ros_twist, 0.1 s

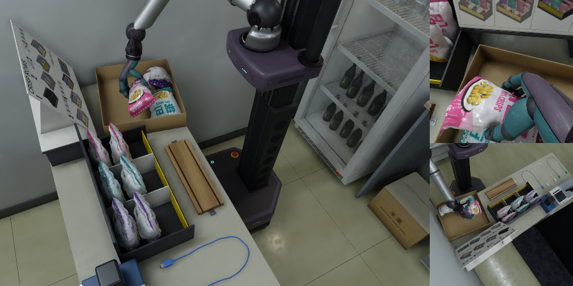R 474 -192 947, -29 54 -79, 90 -13 -43, 72, tips 15 -1 124, 20 87 126, 4 85 125, -12 82 122, -28 83 109. Base. Camera 683 838 1896, -32 -55 -77, -90 42 8

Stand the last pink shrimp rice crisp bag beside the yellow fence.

twist: {linear: {x: -0.009, y: 0.011, z: 0.098}, angular: {x: 0.00, y: 0.00, z: 0.00}}
gripper: {position: 0.057}
thumb: {thumb_x: 0.000, thumb_y: 0.000, thumb_z: 0.000}
index: {index_x: 0.000, index_y: 0.000, index_z: 0.000}
middle: {middle_x: 0.000, middle_y: 0.000, middle_z: 0.000}
ring: {ring_x: 0.000, ring_y: 0.000, ring_z: 0.000}
little: {little_x: 0.000, little_y: 0.000, little_z: 0.000}
cmd_vel: {linear: {x: 0.000, y: 0.000}, angular: {z: 0.00}}
